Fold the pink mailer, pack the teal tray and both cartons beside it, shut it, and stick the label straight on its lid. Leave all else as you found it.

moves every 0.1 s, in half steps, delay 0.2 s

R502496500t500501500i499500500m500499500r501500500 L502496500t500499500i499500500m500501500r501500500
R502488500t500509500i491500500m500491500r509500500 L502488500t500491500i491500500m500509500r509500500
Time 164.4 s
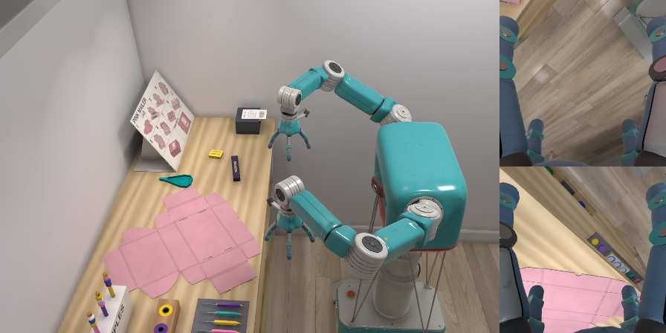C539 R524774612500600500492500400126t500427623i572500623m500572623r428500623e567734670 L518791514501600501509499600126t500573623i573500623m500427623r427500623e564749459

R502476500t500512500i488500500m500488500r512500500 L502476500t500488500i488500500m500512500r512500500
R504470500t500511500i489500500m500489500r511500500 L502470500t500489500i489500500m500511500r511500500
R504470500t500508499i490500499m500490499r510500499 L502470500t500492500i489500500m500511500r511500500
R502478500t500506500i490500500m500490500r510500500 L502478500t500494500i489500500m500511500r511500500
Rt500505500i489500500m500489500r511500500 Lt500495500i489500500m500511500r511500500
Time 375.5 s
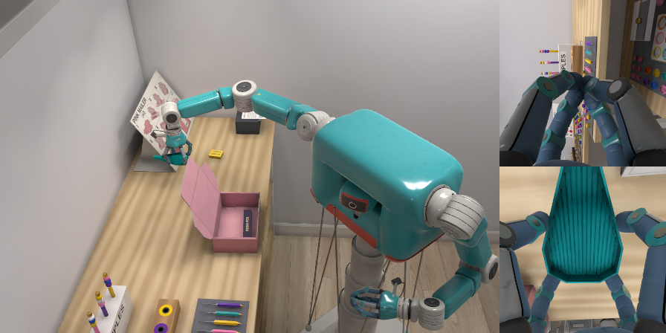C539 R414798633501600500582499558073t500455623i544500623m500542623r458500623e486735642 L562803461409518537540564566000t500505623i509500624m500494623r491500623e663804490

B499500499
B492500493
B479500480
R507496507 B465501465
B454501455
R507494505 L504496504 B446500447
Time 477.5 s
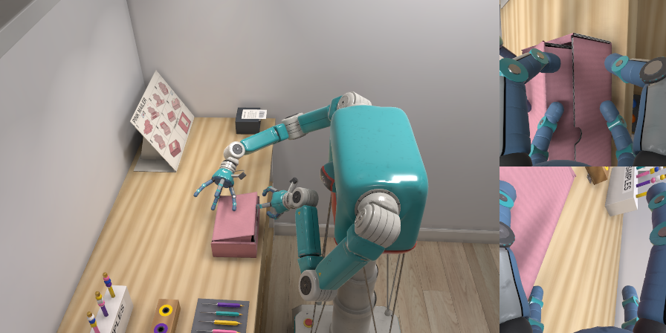C539 R454800569465536413409465522126t500425622i573500623m500573623r427500623e533780654 L501806571442560555579526556059t500535623i535500623m500462624r466500623e537804477

R510504501503500526500t500497499 L498446434m500505499e485492459
R510512501505500524500t500499499 L491454427e490492449
R506516499505500522500t500498499 L488466433m500504499e492490451
R504520500504502520500t500497499 L488476447m500502500
R502520500506502517500 L493486473
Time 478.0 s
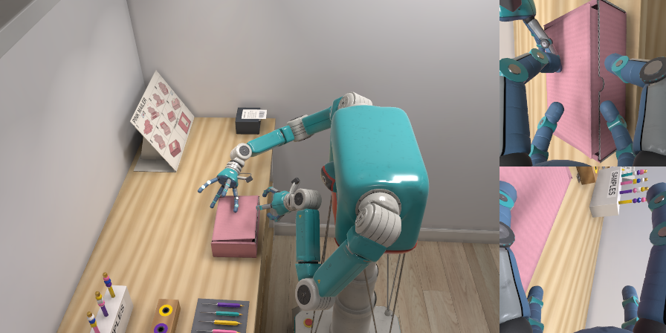C539 R457799569459528413418448521126t500427622i573500623m500573623r427500623e538784655 L501794555442560555579526555057t500535623i535500623m500464623r466500623e533803467

R500522498506502513500
hold
R498522498505502509500t500491497
Rt500490496
Rt500489496
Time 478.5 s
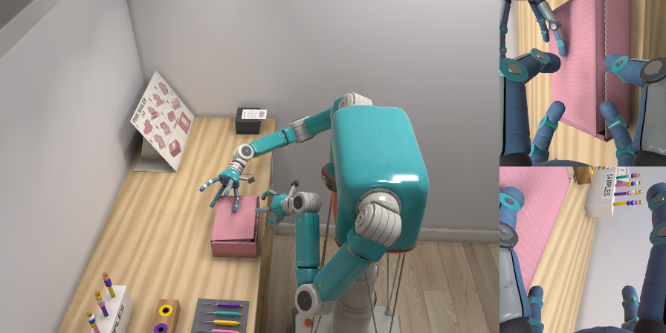C539 R458798569458526413421443521126t500431625i573500623m500573623r427500623e541786655 L500791550442560555579526555056t500535623i535500623m500465623r466500623e533802462

Rt500488495
Rt500487495
Rt500487494
Rt500486494
Rt500486493 L496500498
Rt500485493 L494500497
L494500499
Rt500485493
Rt500484492
hold
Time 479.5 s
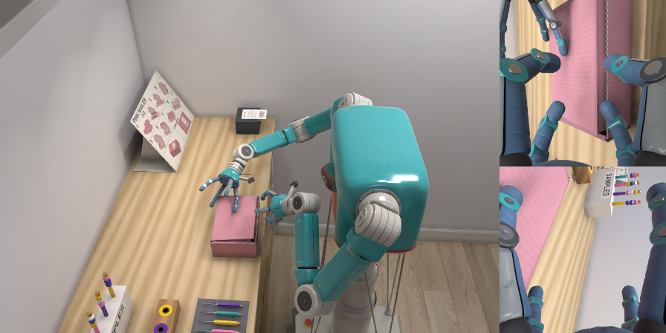C539 R457798569458526413421443521126t500430624i573500623m500573623r427500623e541786655 L500791550442560555579526555056t500535623i535500623m500465623r466500623e533801462

R498524496506502503500t500484492
R494522499505502495500t500484492
R490520499504502485500t500484492
R488516499504502479500
R488512501503500475500
R488506501501500474500 L500498500
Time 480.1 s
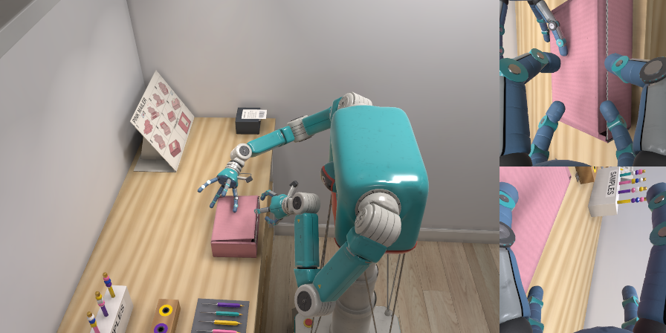C539 R456799569460529413416450522126t500426622i573500623m500573623r427500623e538784655 L499792550442560555579526555056t500535623i535500623m500465623r466500623e533801462

R488502501501500476500t500494496
R488496501500500480500t500503502
R492494501498500486500t500511506
R498496500499500492500t500512506
hold
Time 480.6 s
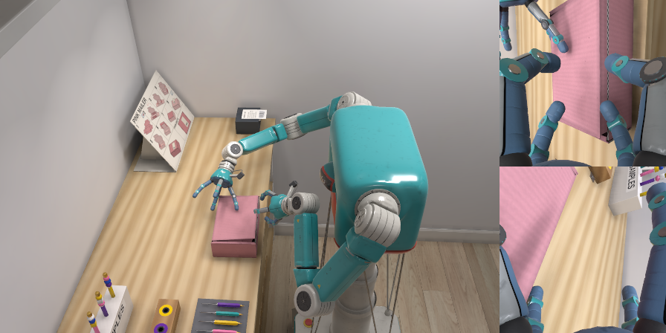C539 R452801569468538413407472522126t500415617i573500623m500573623r427500623e532780653 L499792550442560555579526555056t500535623i535500623m500465623r466500623e533801462

Rt500504502
hold
hold
hold
R500500500
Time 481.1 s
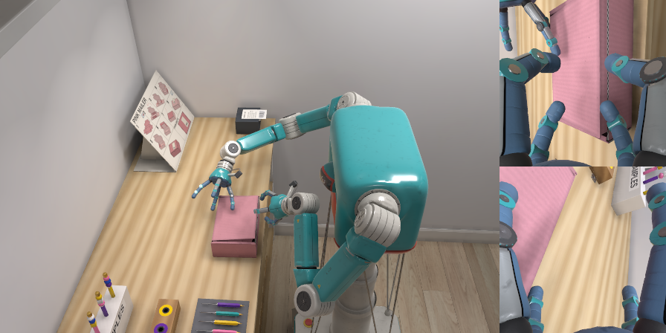C539 R452801569470539413406475522126t500427623i573500623m500573623r427500623e531779652 L499792550442560555579526555056t500535623i535500623m500465623r466500623e533801462

hold
hold
hold
R502498496 L499504506503488494500
R501496492 L496512515507476487500
R499496490 L494514519508474483500
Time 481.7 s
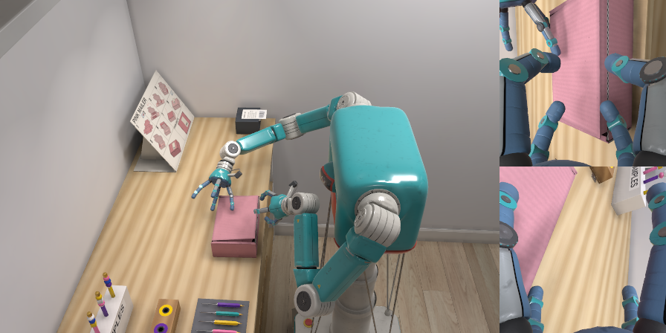C539 R452801569470539413406475522126t500427623i573500623m500573623r427500623e531779652 L499792550442560555579526555056t500535623i535500623m500465623r466500623e533801462

R499496488 L494512517508474483500
R499496488 L492512515508474485500
R501496490 L492512517508474485500e515506539
R501498492 L494514517508474485500e512504537
R501498492 L492514517509474487500
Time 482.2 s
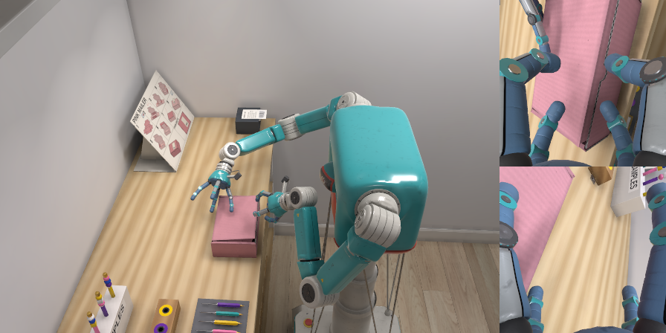C539 R451801567470539413406475522126t500427623i573500623m500573623r427500623e530779651 L497796554439565545566510574056t500535623i535500623m500465623r466500623e538805473

R503498492 L490520515505484491500
R503496492 L490524515
R503496490 L488526514
R501496492 L489522513500500500500
R502496496 L495512509
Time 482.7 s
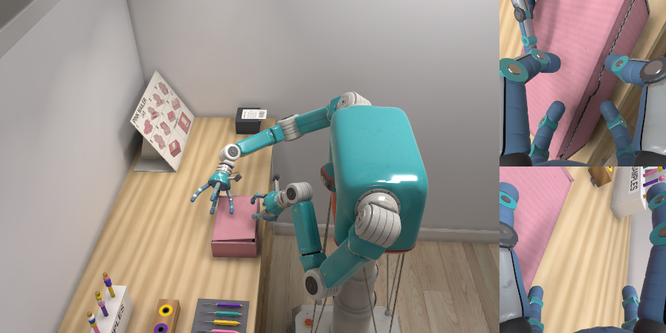C539 R451801564470539413406475522126t500427623i573500623m500573623r427500623e529779650 L494802559439569538553500585056t500535623i535500623m500465623r466500623e541806481

L500502502
hold
hold
hold
hold
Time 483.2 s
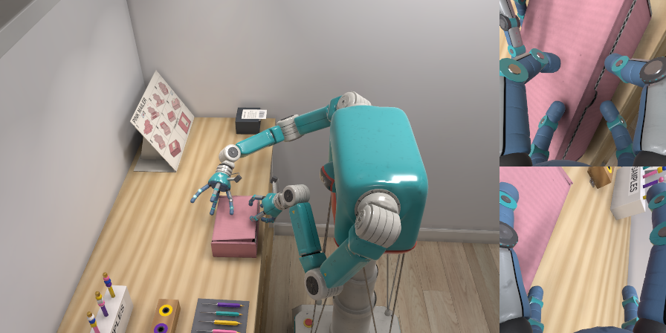C539 R452800563470539413406475522126t500427623i573500623m500573623r427500623e529779649 L492805560439570538553500585056t500535623i535500623m500465623r466500623e542806481

L502496500
L504496502
L504496502
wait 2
R502498500 L494496499
R504498500 L486494498
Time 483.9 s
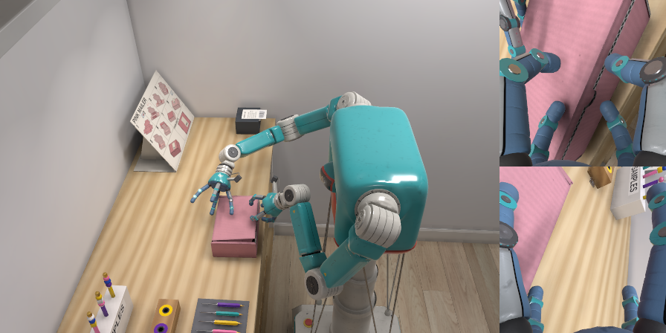C539 R451801563470539413406475522126t500427623i573500623m500573623r427500623e529779649 L493805560439570538553500585056t500535623i535500623m500465623r466500623e542806481

L484494500
R504498500 L486496500
R506498499 L490496501
L490496501
R504496500 L490498501
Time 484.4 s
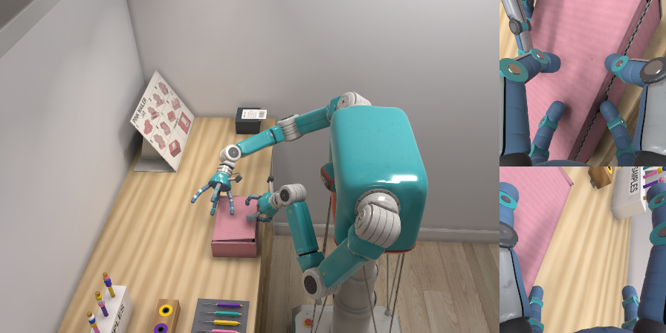C539 R452801563470539413406475522126t500427623i573500623m500573623r427500623e529779649 L489804560439570538553500585056t500535623i535500623m500465623r466500623e540806481

L488498501e490494497
R504498500r501500501
hold
hold
L498494500r503500500
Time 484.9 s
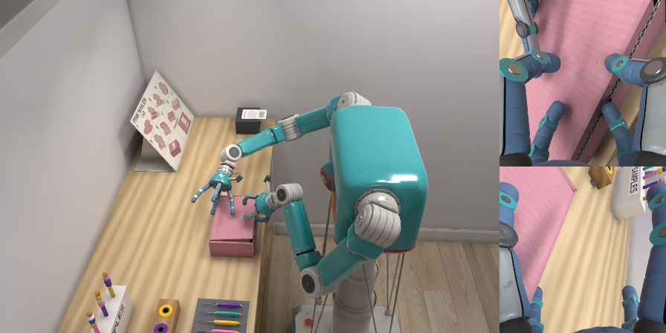C539 R452800563470539413406474521126t500427623i573500623m500573623r426500623e529779650 L487804561440570538553499585056t500535623i535500623m500465623r463500623e538805481

Rr503500501 L498488500r504500500
L498486500r505500499
Rr503500501 L498486500r506500499
L498484500r507500499
L498484500r507500499
Lr508500499
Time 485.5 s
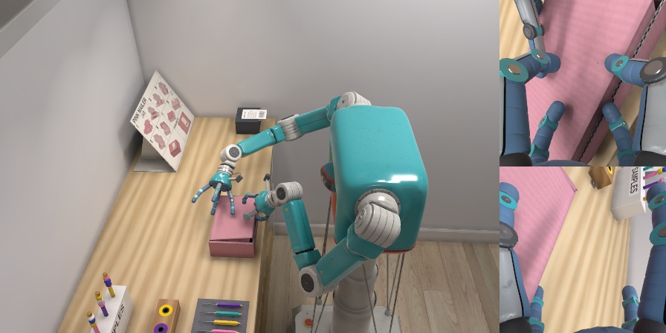C539 R453801563470539413406474521126t500427623i573500623m500573623r427500623e529779650 L487802561440570538553500585056t500535623i535500623m500465623r462500623e538804482

hold
Lr508500499
Lr508500499
L502496500t500496500i496500500m500504500r504500499
R500490502 L510492497t500488500i488500500m500512500r501500500
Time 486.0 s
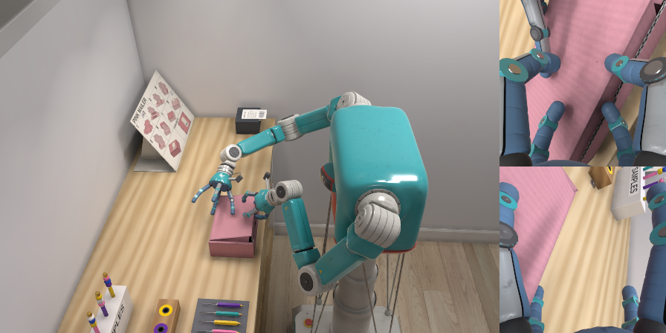C539 R453801563470539413406474521126t500427623i573500623m500573623r428500623e529779650 L486801560440570538553500585056t500535623i535500623m500465623r463500623e537804483

R497482506 L519488492t500488500i488500500m500512500
R495480513500500502500r500500501 L525484487t500489500i488500500m500512500r499500500
R496482519500498504500r499500500 L524486481t500492497i489500496m500511496r515500497
R501484524501494506500 L514492466502512504500t500497500i497500500m500503500r504500500e505508453
R506486532501492508500 L504498447507524507500t500499500i498500500m500502500r509500500e506508415
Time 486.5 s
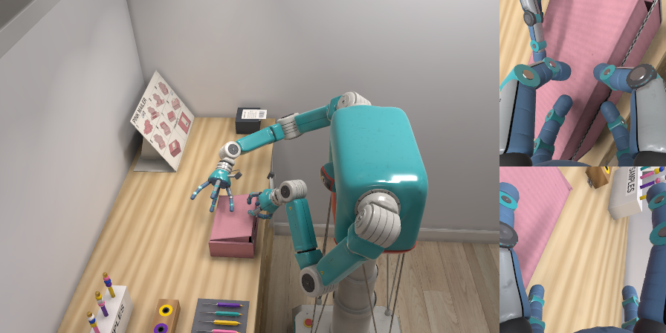C539 R452798565470539413406474521126t500427623i573500623m500573623r428500624e529778651 L490798558439569538553500585030t500521623i522500623m500478623r465500623e538804482

R511490543503490512500 L498500434509528507500t500499500i498500500m500502500r506500500e511506392
R517492556504486516500 L498502430509530509500t500486493i480500490m500520490r521500492e516496383
R521494562502482518500 L496502430509532509500t500500501i500500501m500500501r502500501
R521494560502482518500 L494502428509532509500r501500502
R524498554504482518500 L493502426511532509500r497500504
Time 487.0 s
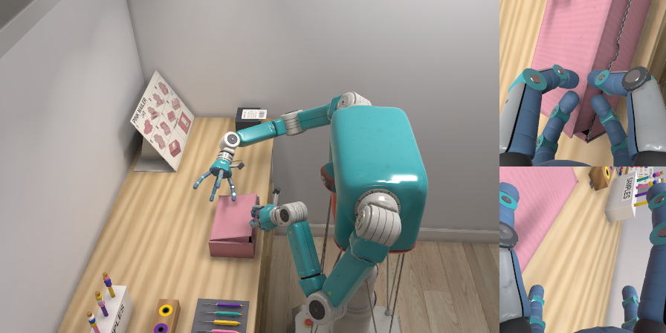C539 R454795578475538411408463511126t500427623i573500623m500573623r428500624e532777656 L491798542445562556571499570008t500512620i510500619m500490619r483500620e541806459

R528500549504482520500e523496523 L494502428511532509500t500503501
R533504540502482520500e525500523 L490504433509532509500m500498500r501500500
R538506532502484518500 L485508439509532509500i501500500
R547514519504484518500 L472518451509530509500
R551518508504482518500 L453528463509526509500
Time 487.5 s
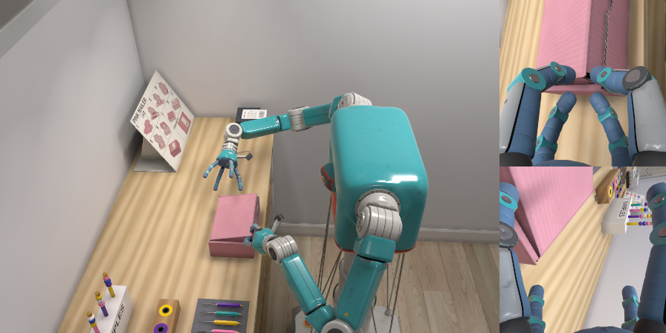C539 R462796591483536408416447494126t500427623i573500623m500573623r428500624e539777662 L489800524461552576589502545023t500519623i518500623m500482623r481500623e547794427

R545522503502484516500 L437540479509524507500
R536524500501488512500 L425548493507522507500
R526526497501492508500 L430548504507520507500
R519526494501494506500 L447544510505518505500
R511528493 L469538514502510504500
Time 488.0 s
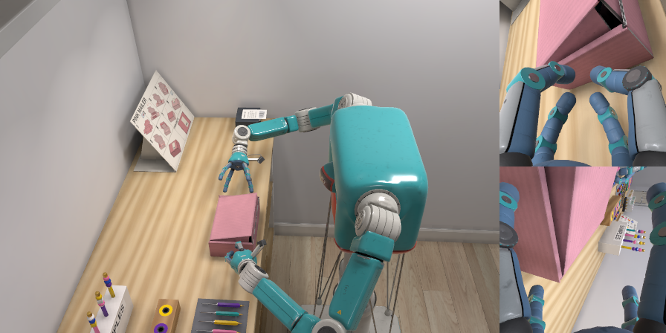C539 R473802593490537408426436482126t500427623i573500623m500573623r428500624e547781665 L473810517476543587597506524024t500519623i519500623m500481623r481500623e540783419

R505528491 L486532518
R501514494 L497518512
hold
hold
hold
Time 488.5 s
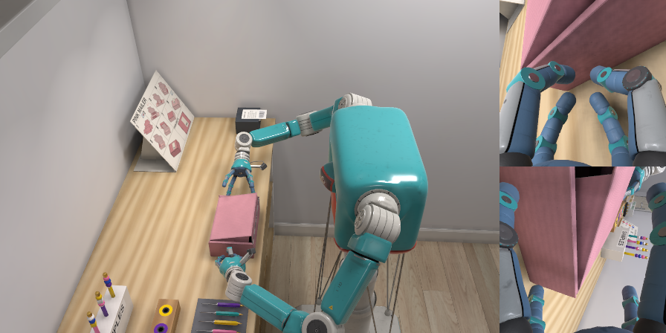C539 R475809591491537407427434481126t500427623i573500623m500573623r428500624e549785663 L466819521481540589598508518024t500519623i519500623m500481623r481500623e535789430

R501496490500502500500 L499496510500502500500
R501494478 L499496522500504500500
R503494475500502500500 L501496522
R502494480 L502498516
R502496484500502500500 L503496512
R500496486 L503496510
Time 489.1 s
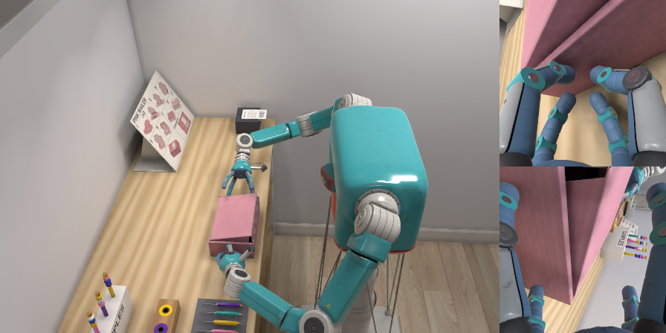C539 R475808587490537408427434482126t500427623i573500623m500573623r428500624e548785663 L466819524482541590598508516024t500519623i519500623m500481623r481500623e533789432

L503498508
Li502500501
Rr501500500
Rt500502500 Li503500501
L503498506i503500502
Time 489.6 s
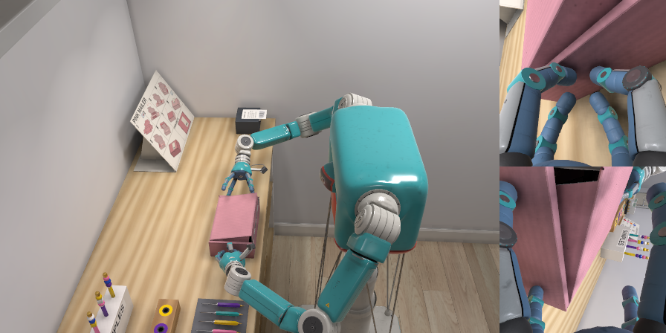C539 R475808585489538408426435482126t500426623i573500623m500573623r427500623e548785662 L466818525482540590598508516023t500518623i517500622m500481623r481500623e532789432

R499494494498500496500 L503496506500500496500i504500502
R497490494497500492500t500503501 L503492508499500492500t500501500
R495486495496500486500 L501488506498500486500i505500502
R491482495496500480500t500504502r502500501 L501484506497502478500
R487480495495500474500 L499480506497500474500i506500503
R485480496494500470500r503500501 L497480506497500472500t500502501i507500503
R485480496493500471500t500505502 L497480506496500470500
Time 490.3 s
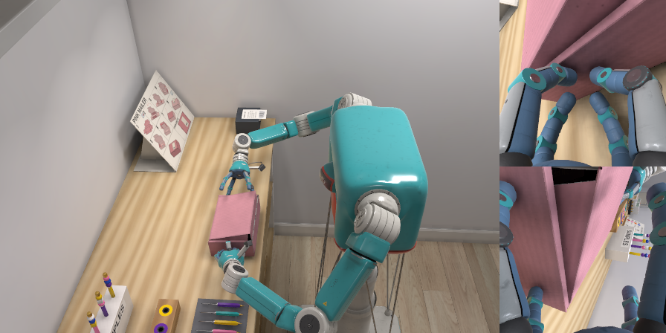C539 R474806585493538408420442482126t500426622i573500623m500573623r426500623e545784662 L466817526487543589599497516023t500518623i516500622m500481623r481500623e529787433

R485482496493500471500 L499480506496500470500i508500503
R485484496494500470500t500505502e468484486 L497482506496500470500
R483486496495500472500r503500501e470484483 L497484506497500472500i509500503
R484488498493500475500t500505502e474490481 L497484506497500474500
R485490496493502475500 L495486507497500474500i510500503
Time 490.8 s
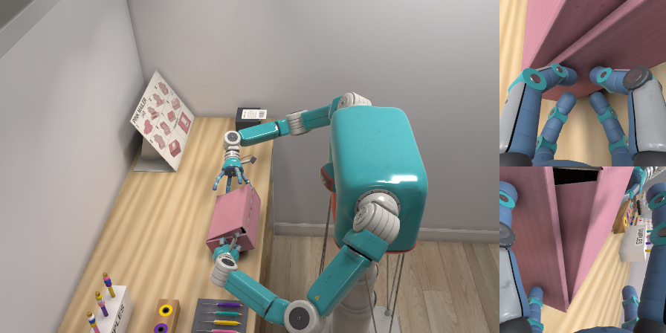C539 R470802586504536407407466483126t500426623i573500623m500573623r426500622e537779659 L465813526499548588594471517023t500518623i516500622m500481623r481500623e522781434

R485492496495502476500t500505502r504500502 L495488507497500474500t500502501
R485492496495500476500 L497488506499500476500i511500503
R487494495495500478500 L497490506499500478500
R487496495496502480500t500505502 L495490507498500480500
R488496497496502480500 L497492508498500480500t500502501
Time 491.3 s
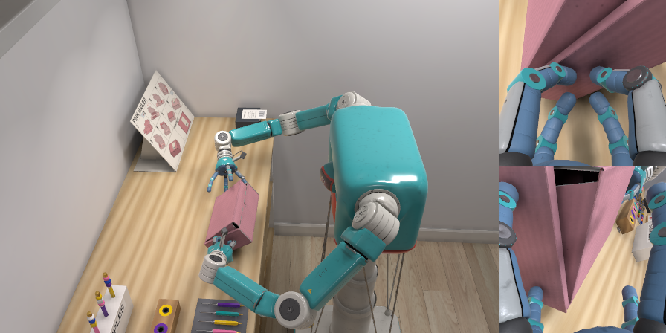C539 R465801586512531406402488484126t500427623i573500623m500573623r426500623e529776654 L463810526511549586585450518024t500518623i517500622m500481623r481500623e516778438

R490496497496502480500 L497492508498500482500i510500504
R491498495496502484500r504500502 L499492506498502486500i510500504
R493496495497502488500r505500502 L499492506501502488500
R495496495497502492500 L501494508501500490500t500502501i510500504
R499498494497502494500 L503494508499500494500
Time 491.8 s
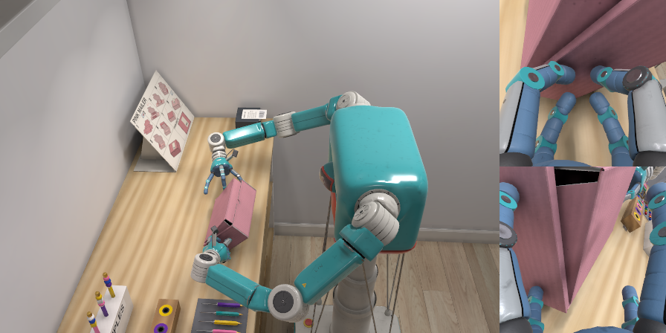C539 R462801587517527405401505484126t500427623i573500623m500573623r427500623e524774648 L461809526519549585575437519024t500519623i519500623m500481623r481500623e512775442

R499496492
Lt500501500
Li510500503
R501496494
hold
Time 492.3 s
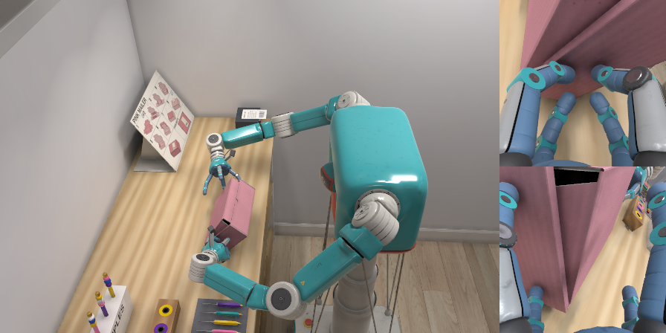C539 R461801587518526405402510484126t500427623i573500623m500573623r427500623e523774647 L461809526522548585572433520025t500520624i518500623m500481623r481500623e511775444

Lt500500501
Rr506500502 Lt500499500
R505496493498502504500 L505496507503502506500
R509494493499502510500 L509496507503502510500
R513494492498502518500 L513498507502500518500i511500503
R515494492499500524500 L513498507503500524500
R519494492501502528500 L515500506505502526500
R521496491502502530500 L515504504506502530500
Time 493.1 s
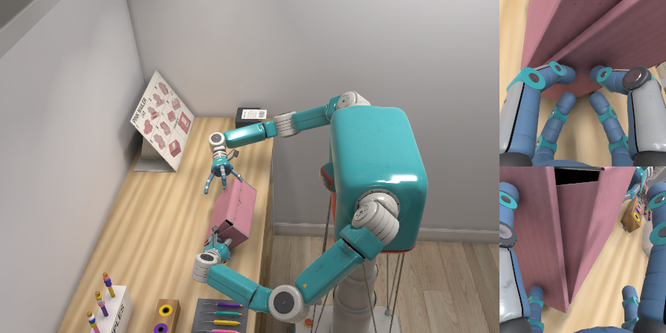C539 R463801587515528405401500484126t500427623i573500623m500573623r427500623e525775649 L462809526517549585578441519024t500519623i518500623m500481623r481500623e513776442

R521498491500502530500r506500503e531512527 L515506506504502532500
R521500491500500532500 L515506506504502532500i511500504
R523502491502500532500 L515506506506502532500e524514483
R523506489502502532500 L515508506506502532500
R521506489500502532500 L513510507504502532500i512500504
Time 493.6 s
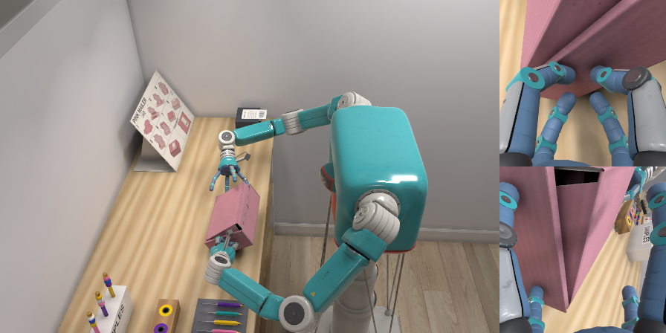C539 R468801586507535406405473483126t500427623i573500623m500573623r426500623e533777657 L464812526503549587592464517024t500519623i518500623m500481623r481500623e519780436

R519506492500500530500 L511512507504502530500
R517508492499500528500 L511512507505500528500
R515510492499500526500r507500502 L509510507505500526500i513500504
R513508490499500524500 L509510507503502524500
R511508491498500520500 L507508509502502520500
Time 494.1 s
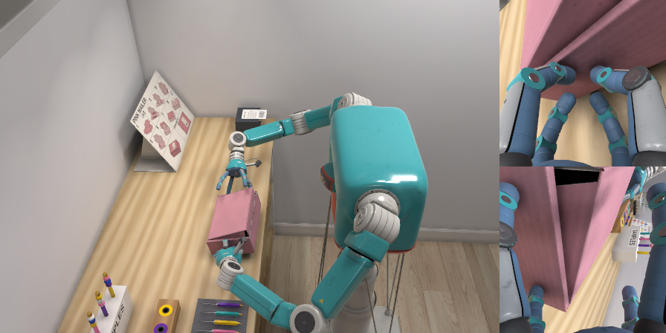C539 R473805585496538408416449482126t500427623i573500623m500573623r427500623e542781661 L466816525490545589598489517024t500519623i518500623m500481623r481500623e527785433

R509506493498500516500 L505506509502502516500
R507504493498500514500 L505506507502502514500i514500505
R505502491497500510500 L505504507503500512500
R505500491497500508500 L505502507503500508500
Rr506500502
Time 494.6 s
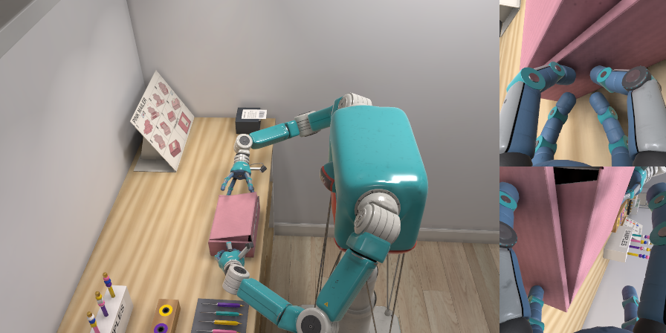C539 R475808585490539408425437481126t500427623i573500623m500573623r428500623e547784662 L466818526483542589599505516024t500519623i518500623m500481623r481500623e531788433

Li514500504
hold
Li515500504
R501496494 L505496507
R502496504 L504496498
R504494514 L503496488
R506480515498500504500 L500492482
R506460513501500508500t500502500r501500500 L497484476i505500501
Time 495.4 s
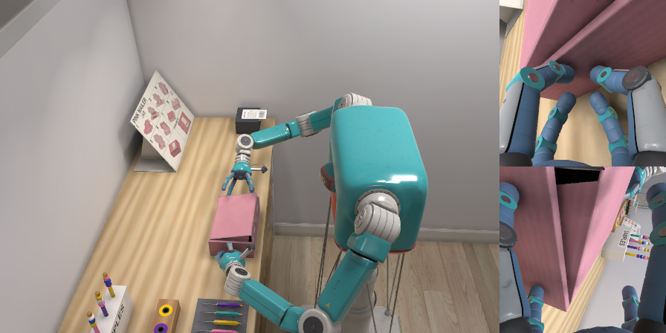C539 R475808586489538408426435481126t500428623i573500623m500573623r428500623e548785663 L466819525482540590598507516024t500519623i522500624m500481623r481500623e533790433

R507432509504502514500t500497499r496500499e508468531 L497476474i492500498
R508408501506504519500r495500498 L499468474i488500497
R504408483508504519500t500496499 L499462474i489500497
R499422460506502515500 L499464474
R494454432 L497466474
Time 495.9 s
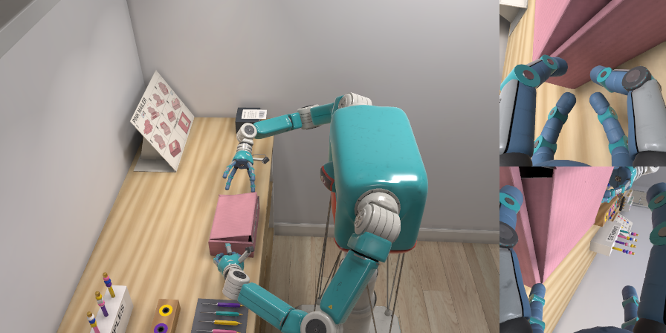C539 R476794589484539409433428481126t500429624i573500623m500573623r430500624e550778669 L465814519482540590598508516024t500519623i525500625m500481623r481500623e534787429

R489484411500500502500r499500500 L497468478
R487496403 L499478488
R487500409
R492508430
R497514458 L502498500
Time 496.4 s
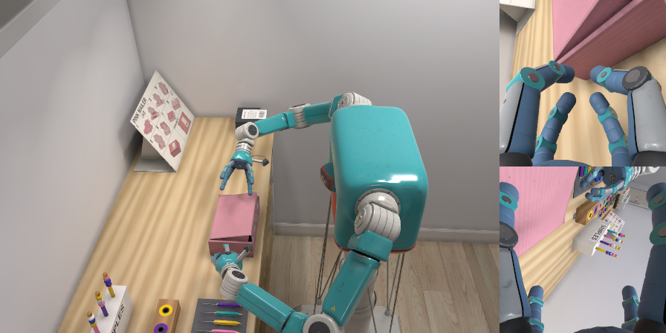C539 R474784569481541411438424479126t500427623i573500623m500573623r427500623e539776663 L465806513482540590598508516024t500519623i519500624m500481623r481500623e534783424

R500510482
hold
hold
hold
R502502500
R502506500
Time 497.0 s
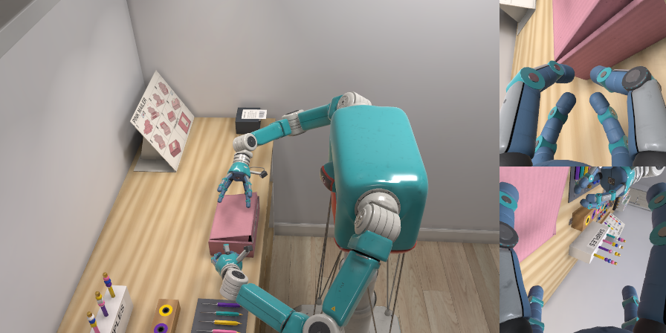C539 R473786559481541411438424479126t500427623i573500623m500573623r427500623e534778656 L465806513482540590598508516024t500519623i519500624m500481623r481500623e534783424

R500508500
R500510500
R502510500
R502508500
R502508500
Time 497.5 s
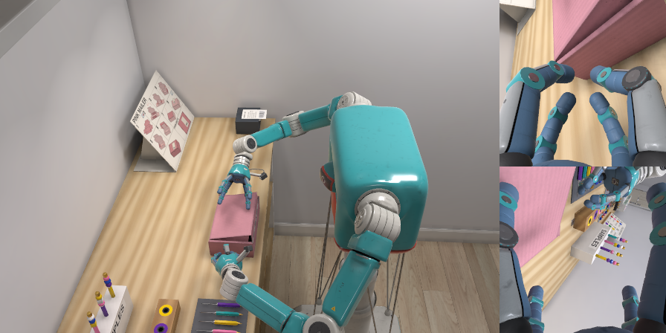C539 R472789559481541411438424479126t500427623i573500623m500573623r427500623e534779656 L465806513482540590598508516024t500519623i519500624m500481623r481500623e534783424

R502510500
R502510500
R502510500
R500510500500502502500t500499499
R500508500
